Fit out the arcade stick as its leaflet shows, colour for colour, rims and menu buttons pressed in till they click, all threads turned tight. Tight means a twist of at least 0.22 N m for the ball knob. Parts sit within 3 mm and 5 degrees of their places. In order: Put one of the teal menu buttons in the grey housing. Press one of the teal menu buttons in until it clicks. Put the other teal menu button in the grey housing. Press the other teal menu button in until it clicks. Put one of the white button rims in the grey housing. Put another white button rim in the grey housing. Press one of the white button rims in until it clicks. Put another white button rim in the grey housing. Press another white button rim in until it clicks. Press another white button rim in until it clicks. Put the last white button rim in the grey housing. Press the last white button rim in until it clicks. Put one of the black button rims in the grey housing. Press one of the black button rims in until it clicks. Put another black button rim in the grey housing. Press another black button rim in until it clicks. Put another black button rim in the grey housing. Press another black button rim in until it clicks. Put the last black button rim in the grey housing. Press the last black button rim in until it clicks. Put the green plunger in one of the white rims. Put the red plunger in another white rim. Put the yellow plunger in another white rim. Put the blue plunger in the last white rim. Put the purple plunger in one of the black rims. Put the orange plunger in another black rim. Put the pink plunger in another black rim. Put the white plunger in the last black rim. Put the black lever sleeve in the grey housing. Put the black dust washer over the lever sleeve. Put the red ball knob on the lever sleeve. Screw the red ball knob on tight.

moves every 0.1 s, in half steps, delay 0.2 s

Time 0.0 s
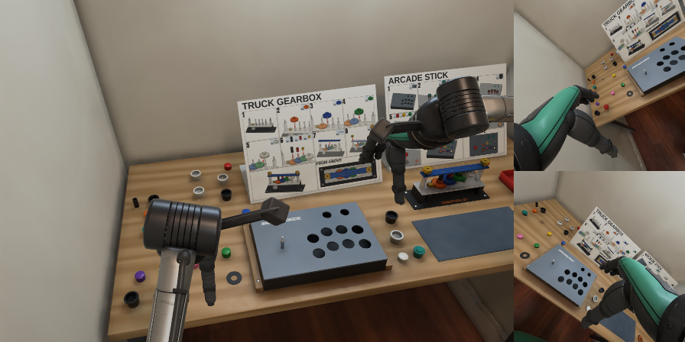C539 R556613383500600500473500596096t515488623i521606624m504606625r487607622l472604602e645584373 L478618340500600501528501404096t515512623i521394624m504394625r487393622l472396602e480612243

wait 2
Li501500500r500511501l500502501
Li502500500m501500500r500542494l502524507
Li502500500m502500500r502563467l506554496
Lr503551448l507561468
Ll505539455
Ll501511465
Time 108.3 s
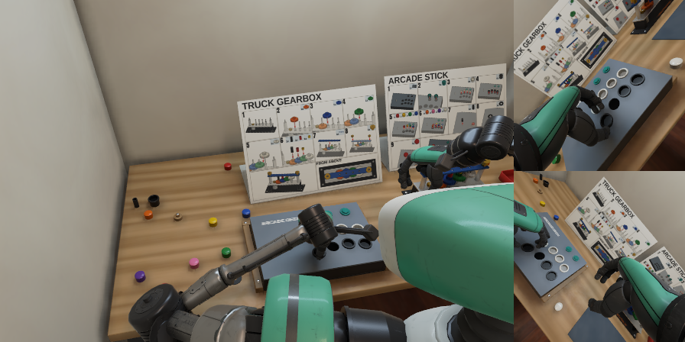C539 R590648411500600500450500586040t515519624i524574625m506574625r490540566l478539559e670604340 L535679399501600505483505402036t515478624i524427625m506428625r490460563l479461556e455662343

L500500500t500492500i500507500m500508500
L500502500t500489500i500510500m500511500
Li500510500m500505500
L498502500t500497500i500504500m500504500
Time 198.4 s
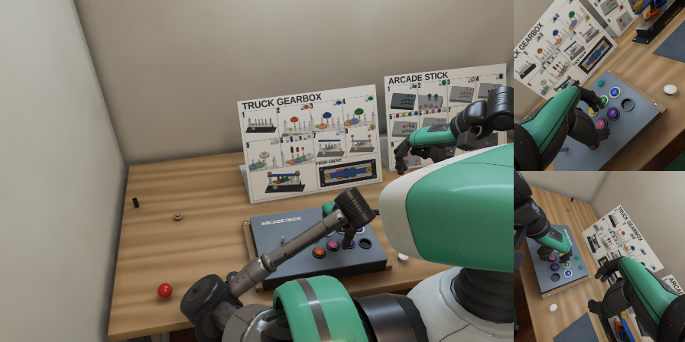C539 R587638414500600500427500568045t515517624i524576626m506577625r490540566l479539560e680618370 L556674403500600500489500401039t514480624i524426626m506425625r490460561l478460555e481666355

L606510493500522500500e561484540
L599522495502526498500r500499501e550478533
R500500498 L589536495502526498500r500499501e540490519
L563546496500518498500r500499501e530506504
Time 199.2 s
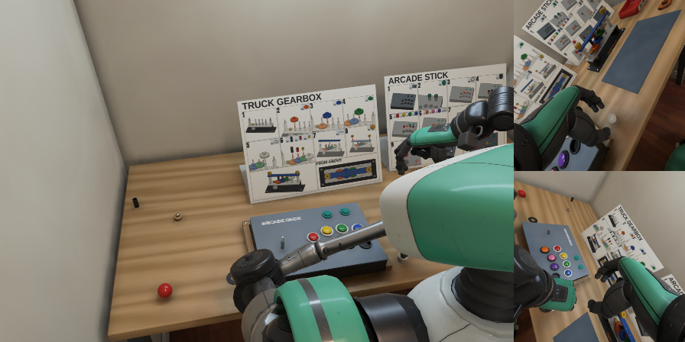C539 R588638414500600500427500568045t515517624i524576626m506577625r490540566l479539560e680617369 L587685401499600500465499406039t515480624i524426626m506425625r490460566l478461559e499665363

hold
hold
hold
hold
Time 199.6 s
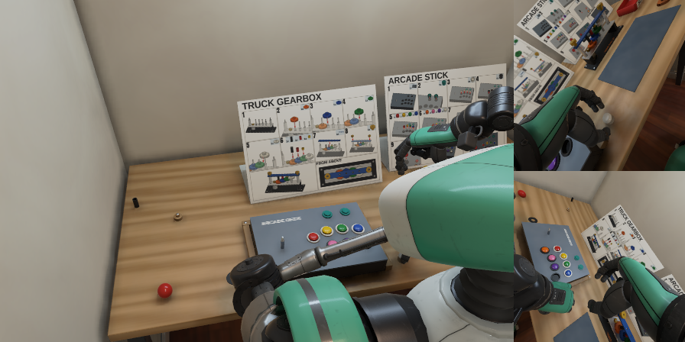C539 R587638413500600500427500568045t515517624i524576626m506577625r490540566l479539560e680617369 L587687401500600500465500406039t515480624i524426626m506425625r490460566l478461559e498665363

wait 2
L501502506
L500506512
L501514510
L499522506
L499524504
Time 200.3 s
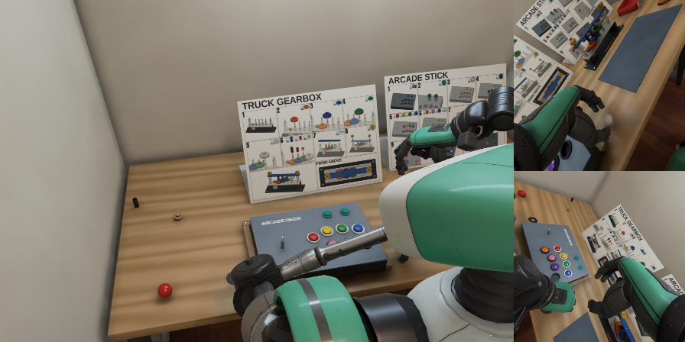C539 R587638414500600500427500568045t515517624i524576626m506577625r490540566l479539560e680617369 L588690403500600500465500406039t515480624i524426626m506425625r490460566l478461559e499665363

L500520502
L500516500
L500512500
L500508500
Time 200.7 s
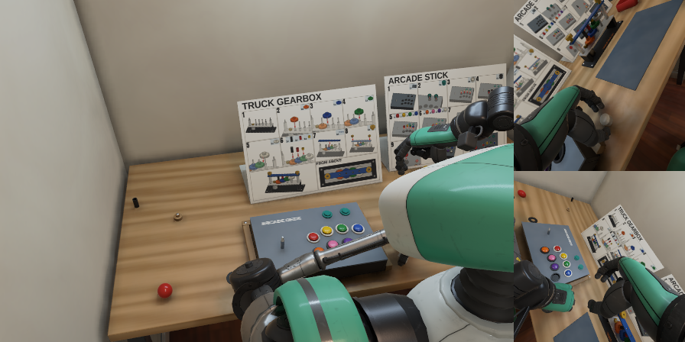C539 R587638413500600500427500568045t515517624i524576626m506577625r490540566l479539560e680617369 L588694404500600500465500406039t515480624i524426626m506425625r490460566l478461559e498667361

hold
L500502498
Li500499500
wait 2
L503496492t500495500i500506500m500506500
